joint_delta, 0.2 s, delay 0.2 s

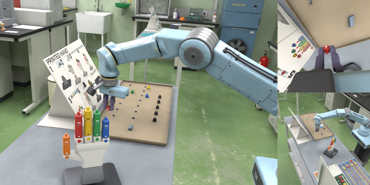R joints 7 59 -19 54 -4 79 55, 725 -174 995, 4 0 -100, -98 19 -4, 15. Torso joints 582. Base. Camera 462 742 1430, 14 -92 -37, -98 -18 7

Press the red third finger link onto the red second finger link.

R389436442535498562691485 B500500500
